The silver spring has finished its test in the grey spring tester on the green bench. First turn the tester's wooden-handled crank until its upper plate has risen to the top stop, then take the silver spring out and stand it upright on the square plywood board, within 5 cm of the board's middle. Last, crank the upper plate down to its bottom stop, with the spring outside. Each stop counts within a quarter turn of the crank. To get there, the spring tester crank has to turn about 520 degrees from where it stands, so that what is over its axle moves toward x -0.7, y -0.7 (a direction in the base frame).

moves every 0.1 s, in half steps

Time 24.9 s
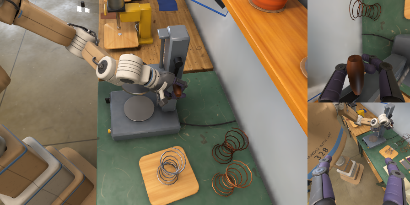C556 R407555249517564575594512468126t500426646i500574647e341531193 L531639351577562515439578492000t500514645i500521602e442617389

L431420488i500500490
L446390492501500496500i500500487
L484372496500500490500t500499498
L522376501501500488500i500496490
L562392506501500488500i500496494
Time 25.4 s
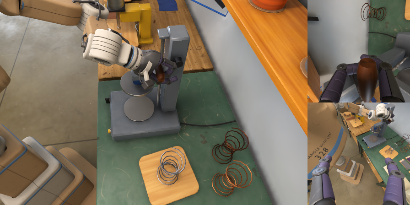C556 R406555249517564575594512468126t500426646i500574647e341531193 L524613350581556515444583492000t500512642i500522593e453600398

L590416512501500488500t500498498i500496498
L605452516501500488500t500499498i500498504
L615492518502498490500t500501499i500500512
L605540518t500503499i500502511
L585576515500500500500t500503499i500502504e489534432
